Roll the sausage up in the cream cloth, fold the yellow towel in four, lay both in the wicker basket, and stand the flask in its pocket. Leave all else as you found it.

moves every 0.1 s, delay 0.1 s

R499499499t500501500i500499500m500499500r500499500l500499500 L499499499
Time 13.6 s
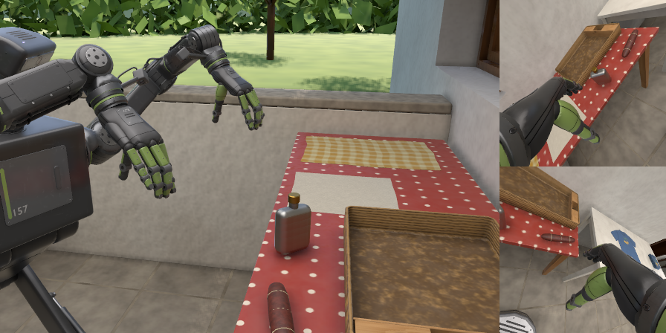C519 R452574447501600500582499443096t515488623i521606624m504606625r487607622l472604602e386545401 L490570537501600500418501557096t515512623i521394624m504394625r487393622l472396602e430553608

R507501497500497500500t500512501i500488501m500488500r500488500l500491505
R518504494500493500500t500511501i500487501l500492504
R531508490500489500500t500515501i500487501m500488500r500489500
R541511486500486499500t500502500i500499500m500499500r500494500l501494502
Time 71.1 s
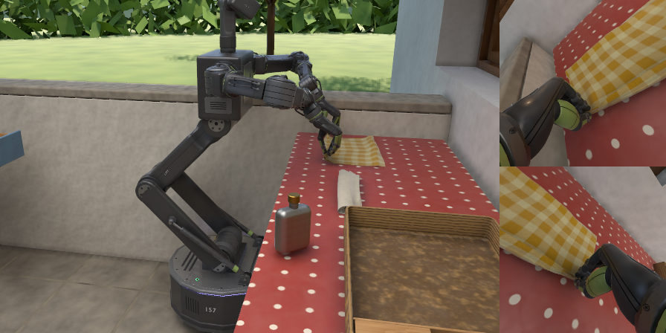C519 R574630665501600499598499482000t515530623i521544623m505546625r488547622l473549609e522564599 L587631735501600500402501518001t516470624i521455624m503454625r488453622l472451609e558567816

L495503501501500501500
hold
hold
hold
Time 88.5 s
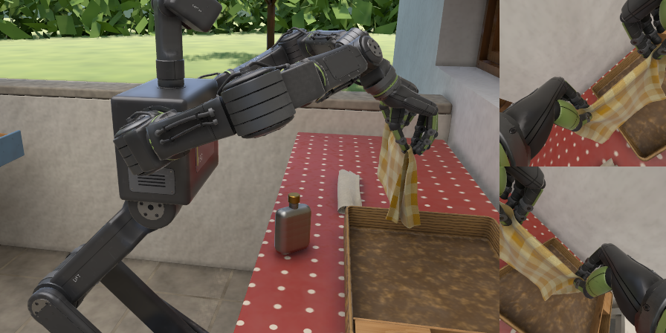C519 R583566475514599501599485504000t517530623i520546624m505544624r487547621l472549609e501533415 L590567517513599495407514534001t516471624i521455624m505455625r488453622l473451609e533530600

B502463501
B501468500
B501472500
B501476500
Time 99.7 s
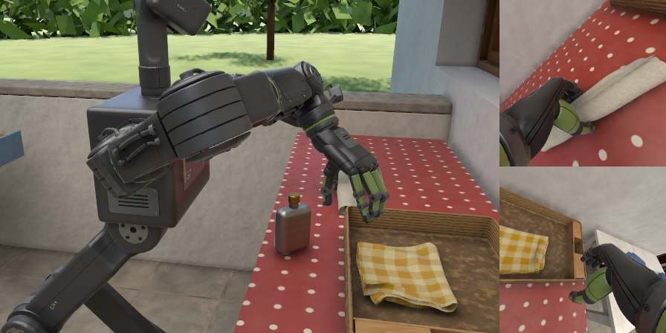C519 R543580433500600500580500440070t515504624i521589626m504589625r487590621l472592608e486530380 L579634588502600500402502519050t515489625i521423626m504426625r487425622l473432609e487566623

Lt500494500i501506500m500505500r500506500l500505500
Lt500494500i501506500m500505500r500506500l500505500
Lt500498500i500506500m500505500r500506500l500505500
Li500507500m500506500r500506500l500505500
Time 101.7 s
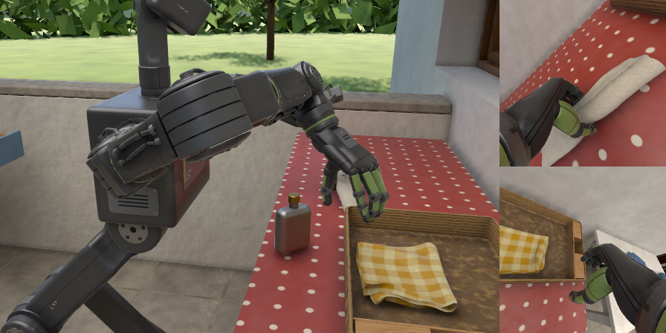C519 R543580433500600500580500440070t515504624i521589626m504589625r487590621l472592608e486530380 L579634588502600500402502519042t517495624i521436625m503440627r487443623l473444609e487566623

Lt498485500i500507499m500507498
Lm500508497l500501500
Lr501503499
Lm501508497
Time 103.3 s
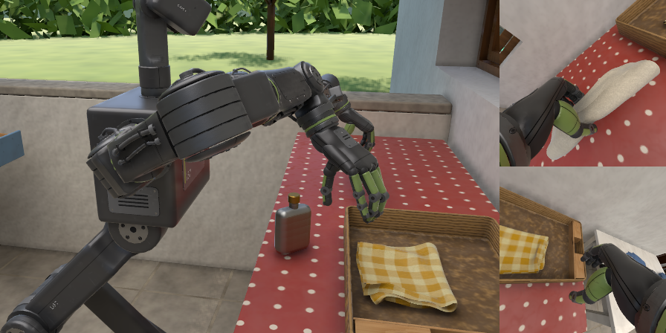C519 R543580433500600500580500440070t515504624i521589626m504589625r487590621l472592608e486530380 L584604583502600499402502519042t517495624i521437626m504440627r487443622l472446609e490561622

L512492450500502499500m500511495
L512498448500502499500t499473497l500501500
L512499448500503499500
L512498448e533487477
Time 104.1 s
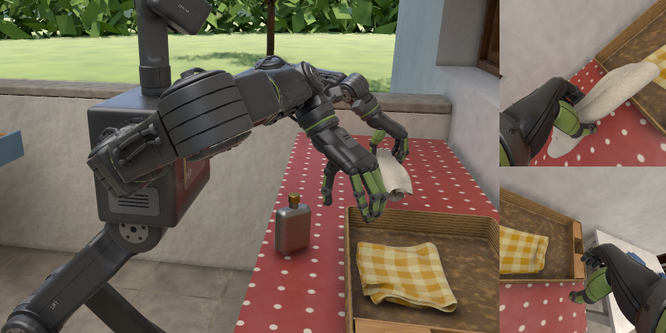C519 R543580433500600500580500440070t515504624i521589626m504589625r487590621l472592608e486530380 L595599541506600499403506525042t517495624i521436626m503440628r487443622l472447609e517550604

L512499449499502499500e529493464
L512499449500502498500e527494462
L512498448500502498500e525496460
L512498448500502498500e523498458
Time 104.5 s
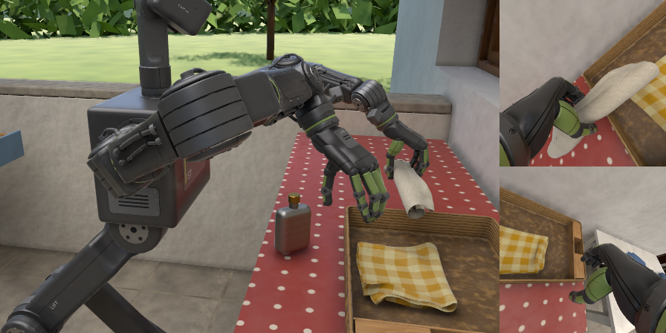C519 R543580433500600500580500440070t515504624i521589626m504589625r487590621l472592608e486530380 L601599518507600499404507528042t517495624i521436626m503440628r487443622l472447609e529546589

L512498449500502499500e520498456
L512499450500502499500e518500454
L512498450499502498500e516503453
L511499449499503498500e513505452
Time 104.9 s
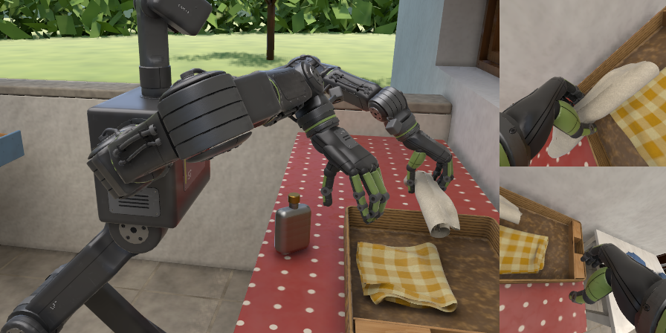C519 R543580433500600500580500440070t515504624i521589626m504589625r487590621l472592608e486530380 L606599496508600499405508531042t517495624i521436626m503440628r487443622l472447609e538545570

L511500450m501512496e510506450
L511507453500502498500e507510451
L510516457500502498500l500501500
L508527468i500514496m501512495
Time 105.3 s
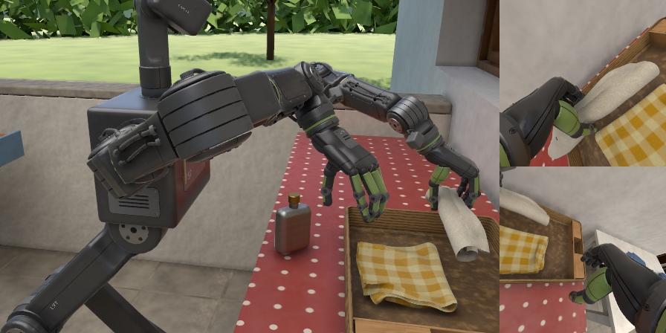C519 R543580433500600500580500440070t515504624i521589626m504589625r487590621l472592608e486530380 L611601474510599498407510534042t517495624i521436626m503441628r487443622l472447609e542548549

R499499501 L505533478499500498500
L503538487499500498500
L501539492t499472498
L503533495t499472497e499520485
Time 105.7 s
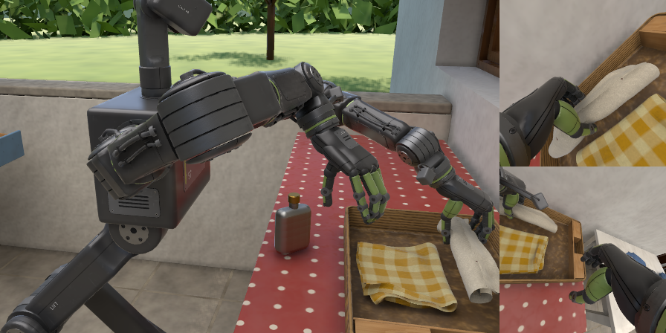C519 R543580432500600500580500440070t515504624i521589626m504589625r487590621l472592608e486530380 L614615463512599498407512536042t517495624i522437627m503441628r487443622l472447609e543558536

L505525496500500499500
L508516498l500501500
L509513499
L511509499499500499500
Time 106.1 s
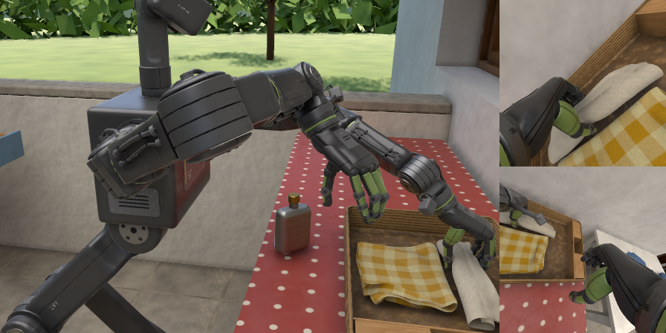C519 R543580432500600500580500440070t515504624i521589626m504589625r487590621l472592608e486530380 L617628460512599498407512536042t517495624i522437627m503441628r487443622l472448609e542566530

L510508499
L505505500
L501501501
hold
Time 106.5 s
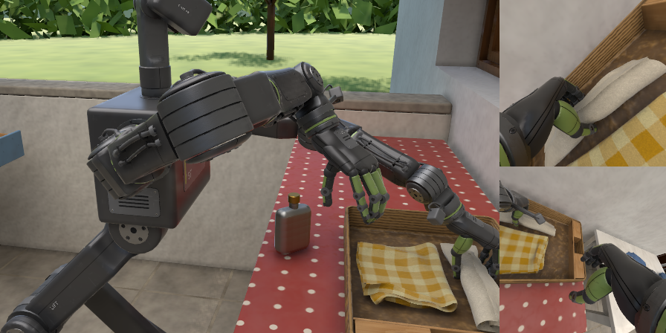C519 R543580433500600500580500440070t515504624i521589626m504589625r487590621l472592608e486530380 L621632460513599497407513536041t517495624i522437626m503441628r487443622l472448610e541571525

hold
R500498501 L499499501r501503499
R499496501 L499497501t499478499i499505498m501502497r500496500l498492502e500505500
Lt498488500i499489500m500487499r500483501l498479502
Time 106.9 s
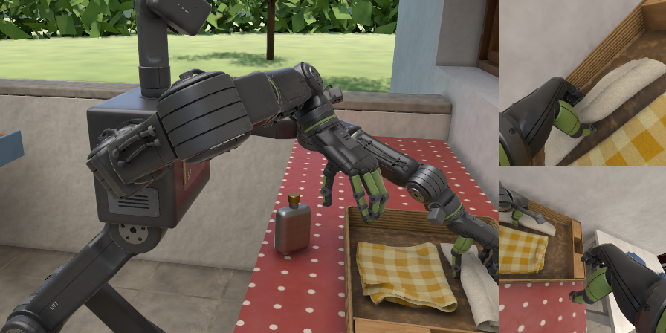C519 R543580433500600500580500440070t515504624i521589626m504589625r487590621l472592608e486530380 L621632460513599497407513536041t517495624i522437626m503441628r487443622l472448610e540571525

Lt498496500i500482499m500477498r501478500l501473501
L499497501t499500500i500480498m501481497r501476499l501475499
Lm501484497r501486499l501485498
Li500494500m501493499r500493499l501491498
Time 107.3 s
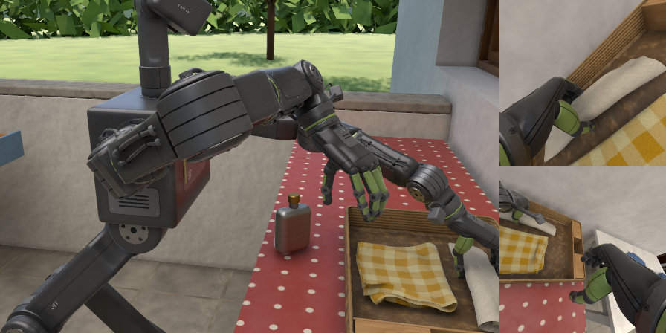C519 R543579433500600500580500440070t515504624i521589626m504589625r487590621l472592608e486529380 L621631460513599497407513535054t515490624i521420626m503421626r488422623l471421611e541572525

Li500499500
hold
L498497501
R499500503500501499500 L496486502
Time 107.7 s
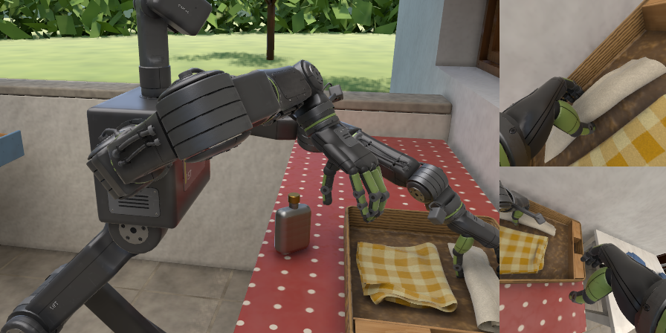C519 R543579432500600500580500440070t515504624i521589626m504589625r487590621l472592608e486529380 L621631459513599497407513535063t515492624i521414625m504414625r488415622l472413609e540572525

R498500506501503499500 L494472503
R497500508502505499500 L492459503
R496501510502506498500 L490452506
R496502512502507498500 L489450515500499501500
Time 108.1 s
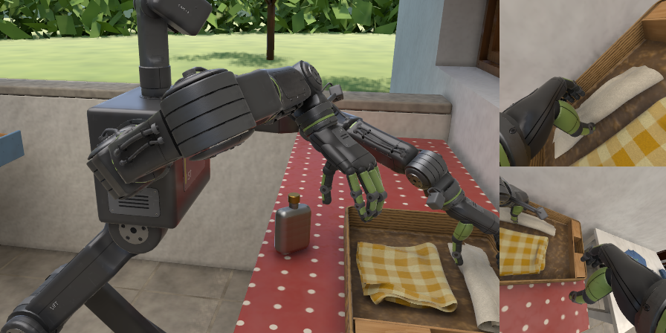C519 R542580434501600502577500437070t515504624i521589626m504589625r487590621l472592608e487529381 L619621460513599497407514535063t515492624i521414625m504414625r488415622l473412609e542566530

R495501515502507498500 L488454525500499502500
R495500518501506498500 L489464537500498502500
R494501520501505498500 L490474546501497503500e498481543
R494501520501504499500 L491480551501496504500e496486543
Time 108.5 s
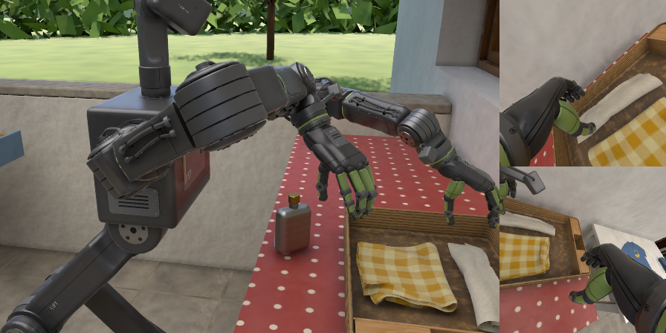C519 R541581440505600504571500429070t515504624i521589626m504589625r487590621l472592608e491527386 L615603469512599497407512534063t515492624i521414625m504414625r488415622l473412609e543555544

R494501519501504499500 L491482552500496503500e493489545
R494501519501505499500 L491483552500497503500e491492544
R494500519501505498500 L492483551501497503500e489491539
R494500519501504498500e506488519 L492483551501496503500e487492537
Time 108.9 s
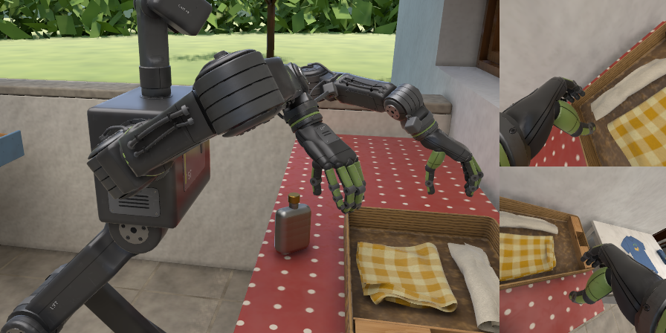C519 R539582448507600505566500425070t515504624i521589626m504589625r487590621l472592608e496525393 L611595491508600498405508529063t515492624i521414625m504414625r488415622l473412609e540550564

R494501518502504499500e503483521 L491483551500496503500e485494537
R494501518502505499500e504487521 L491482551500497503500
R494501518501505498500 L491483550501497503500
R494502518501504498500 L490484550501496503500
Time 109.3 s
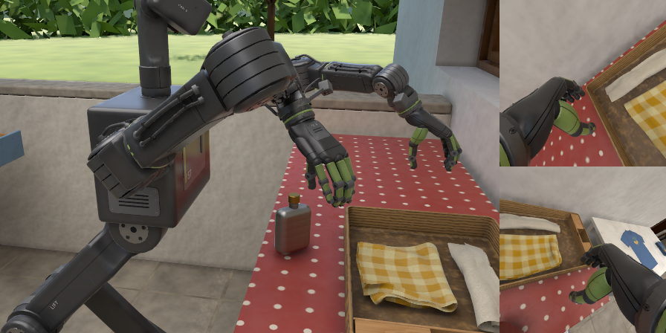C519 R537583456509599507560500420070t515504624i521589626m504589625r487590621l472592608e498519401 L608588514504600499403505523063t515492624i521414625m504414625r488415622l473412609e534547580

R494502518501504499500 L490484550500496503500
R492503520501504499500 L489486550e480500529
R492504523501503498500 L488487550501499501500e477499529
R492506526501503499500 L487487551
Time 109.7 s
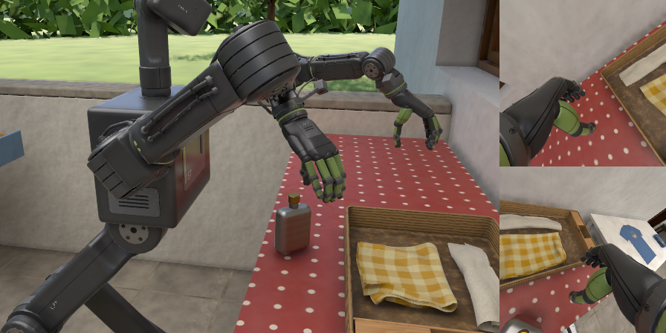C519 R534584465512599507555500417070t515504624i521589626m504589625r487590621l472592608e502517411 L604582536501600499402501519063t515492624i521414625m504414625r488415622l473412609e526547594

R492507527501503499500 L487488551
R491508527501503499500 L487488550
R491507527501503499500 L486489550
R491507526501503499500 L486489550
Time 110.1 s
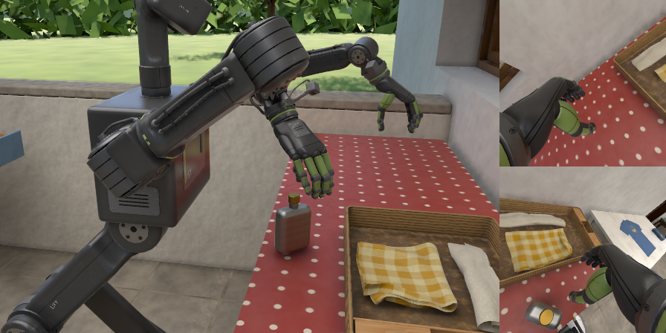C519 R531587477514599508551499414070t515504624i521589626m504589625r487590621l472592608e507517423 L599577559500600500402500518063t515492624i521414625m504414625r488415622l473412609e515549606

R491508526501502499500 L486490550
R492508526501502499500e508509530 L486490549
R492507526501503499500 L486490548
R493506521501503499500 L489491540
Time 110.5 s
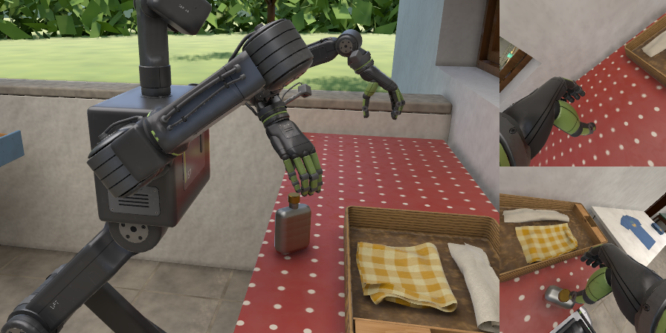C519 R528591489516598508548500412070t515504624i521589626m504589625r487590621l472592608e510519436 L594573581500600500402500518063t515492624i521414625m504414625r488415622l473412609e505552614

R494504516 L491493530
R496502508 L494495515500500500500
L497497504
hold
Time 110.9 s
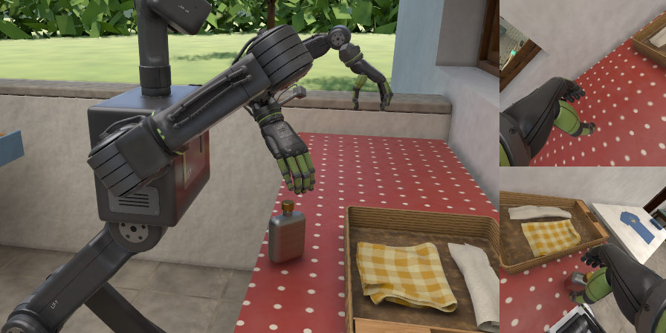C519 R526593496517598508545500411070t515504624i521589626m504589625r487590621l472592608e511521445 L590571595500600500402500518063t515492624i521414625m504414625r488415622l473412609e500554617

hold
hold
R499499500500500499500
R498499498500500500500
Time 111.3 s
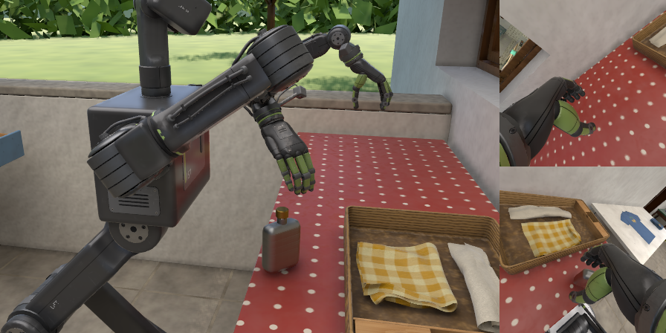C519 R526593496517598509546500411070t515504624i521589626m504589625r487590621l472592608e511521444 L590571594500600500402500518063t515492624i521414625m504414625r488415622l473412609e500554617

R496499493499498502500
R494500486497495504500
R491501480495492507500
R489502476495490509500
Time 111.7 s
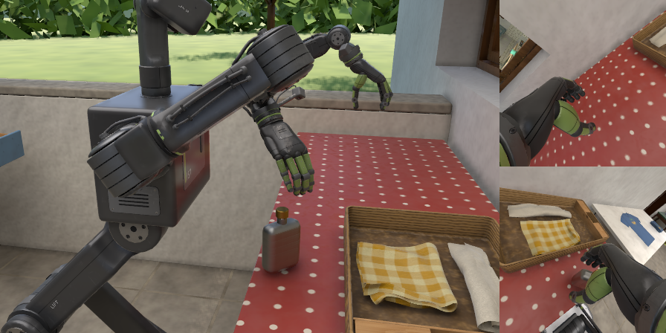C519 R525593494514599507549499413070t515504624i521589626m504589625r487590621l472592608e511521442 L590571595500600500402500518063t515492624i521414625m504414625r488415622l473412609e500554617

R489507477495491509500
R491514482496493507500
R494523490497496504500e513522496
R497530496499498501500e519536501 Le499497500
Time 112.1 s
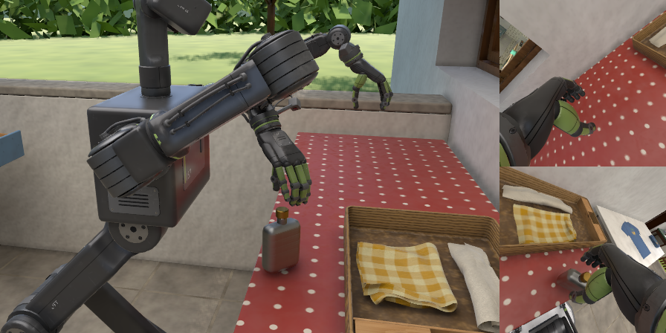C519 R521597484501600501560500420070t515504624i521589626m504589625r487590621l472592608e512523434 L590571594500600500402500518063t515492624i521414625m504414625r488415622l473412609e500554617

R498530498e519540501
R498525499e515536502
R498521499e511532503
R498518499e509529501
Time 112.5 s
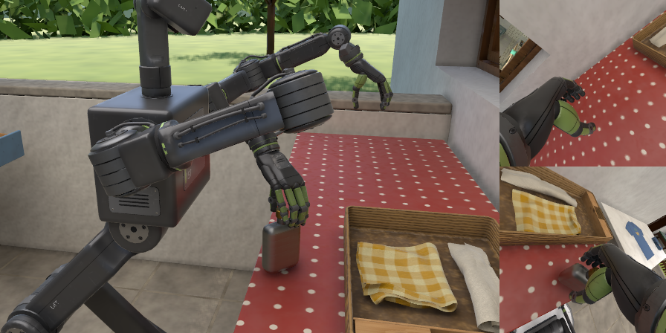C519 R520609484500600500561500421070t515504624i521590626m504589625r487590621l472592608e520538434 L591571594500600500402500518063t515492624i521414625m504414625r488415622l473412609e500553617

R499511499e505518501
Re501505502
hold
hold
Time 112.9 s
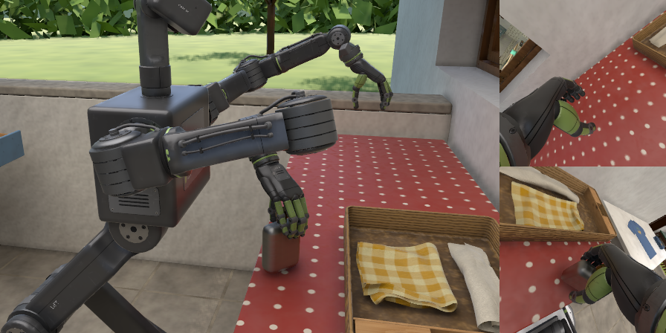C519 R520615483500600500561500421071t515504624i521590626m504589625r487590621l472592608e522546434 L590571594500600500402500518063t515492624i521414625m504414625r488415622l473412609e500553617

R497499494
R495499488500501500500e498493494
R494499485e496488494
R494498487500501500500e496488495
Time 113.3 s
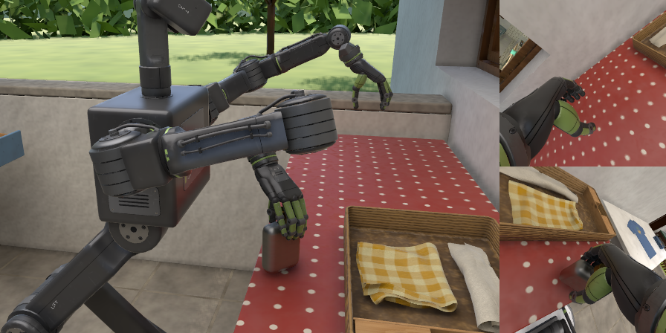C519 R519615481500600500560500420071t515504624i521590626m504589625r487590621l472592608e522544432 L590571595500600500402500518063t515492624i521414625m504414625r488415622l473412609e500553617

R496499492500501500500e498494497
hold
hold
hold
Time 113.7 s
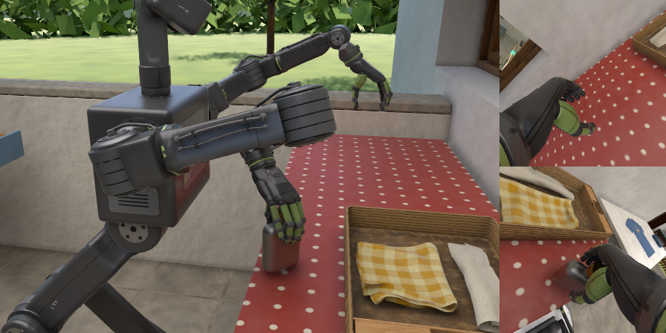C519 R518614478500600500560500420071t515504624i521590626m504589625r487590621l472592608e521541430 L590571594500600500402500518063t515492624i521414625m504414625r488415622l473412609e500553617

Rt500506500i500497500m500495500r500495500l500495501
hold
Rt500506500i500497500m500495500r500495500l500495500
Rt500505500i500497500m500495500r500495500l500496500 L499498499
Rt500505500i500497500m500495500r500495500l500496500
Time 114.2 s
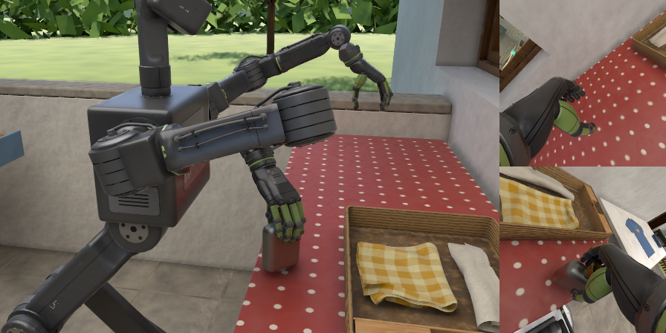C519 R518614478500600500560500420061t515509624i521587626m504585625r487585621l473586609e521541430 L590571594500600500402500518063t515492624i521414625m504414625r488415622l473412609e500553617

Rt500504500i500496500m500495500r500495500l500495500
Rt500504500i500496500m500495500r500495500l500495500
Rt500504500i500496500m500495500r500495500l500496500
Rt500504500i500496500m500495500r500495500l500495500
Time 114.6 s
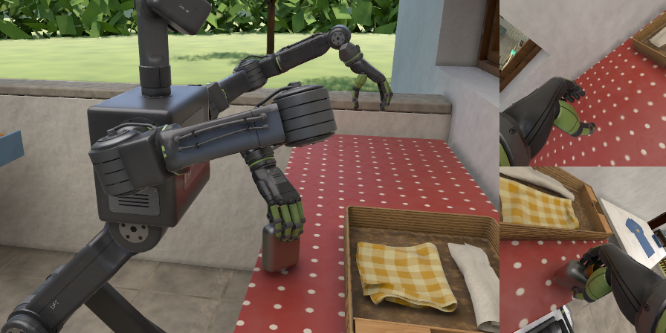C519 R518614478500600500560500420051t515514624i521583626m504579625r487579621l473580609e521541430 L591571594500600500402500518063t515492624i521414625m504414625r488415622l473412609e500553617

Rt500504500i500495500m500495500r500495500l500495500
Rt500503500i500494500m500495500r500495500l500495500
Rt500504501i500494500m501500500r500495500l500495500
Rt500499500i500494499r501500500l500495500
